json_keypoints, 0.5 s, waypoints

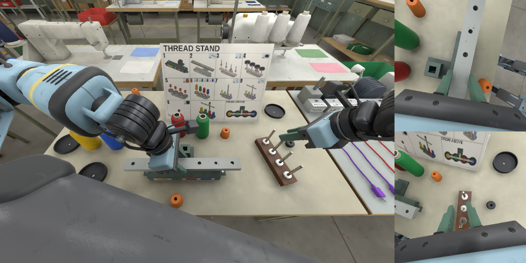R 509 -174 896, 34 37 -87, 73 -68 0, 28. L 353 111 841, 10 -32 -94, -95 -30 0, 36. Base. Head 17 53. Camera 211 21 1217, 57 17 -80, 29 -96 0
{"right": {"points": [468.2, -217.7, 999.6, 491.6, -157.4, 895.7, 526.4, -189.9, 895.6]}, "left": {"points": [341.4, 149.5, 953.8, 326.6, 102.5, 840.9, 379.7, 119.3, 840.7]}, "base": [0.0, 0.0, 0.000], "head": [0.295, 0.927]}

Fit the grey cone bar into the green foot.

{"right": {"points": [467.5, -218.9, 956.1, 490.9, -158.7, 852.2, 525.7, -191.1, 852.1]}, "left": {"points": [342.6, 149.7, 941.2, 335.3, 105.1, 828.3, 373.5, 117.1, 828.2]}, "base": [0.0, -0.1, 0.000]}
